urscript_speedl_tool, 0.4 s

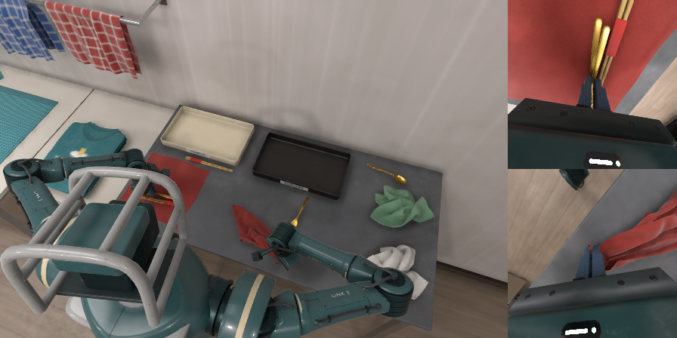R 62 1091 365, 1 100 0, -58 0 82, 3. L -412 1090 631, 0 100 0, -25 0 -97, 5. Base. Camera 1122, -2 83 56, 100 3 0

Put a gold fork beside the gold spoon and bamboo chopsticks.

speedl(in_tool([0.000, 0.000, 0.000, 0.00, 0.00, 0.00]), a=5) # right
rq_move(255) # right
speedl(in_tool([-0.001, 0.003, 0.007, 0.00, 0.00, -0.05]), a=5) # left
rq_move(255) # left
set_base([0.000, 0.000, 0.000])
